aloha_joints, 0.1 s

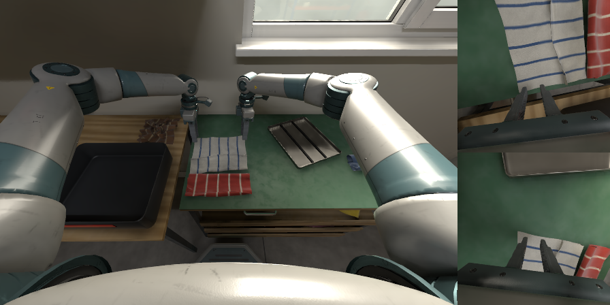R joints 87 14 -104 67 -80 81 -45, 687 -78 51, -14 0 -99, -99 -9 14, 34. L joints 92 24 -112 76 103 -76 -41, 670 172 51, -15 2 -99, -99 -1 15, 34. Torso joints 702. Base. Head 0 52. Camera 132 1 620, 61 0 -79, 0 -100 0
[1.612, 0.423, -1.961, 1.325, 1.802, -1.329, -0.723, 0.27, 1.527, 0.252, -1.811, 1.164, -1.402, 1.413, -0.777, 0.27, 0.702, 0.000, 0.000, 0.000, 0.001, 0.908]

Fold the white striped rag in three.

[1.600, 0.431, -1.984, 1.354, 1.700, -1.222, -0.673, 0.27, 1.520, 0.255, -1.845, 1.191, -1.486, 1.301, -0.769, 0.27, 0.704, 0.000, 0.000, 0.000, 0.004, 0.907]
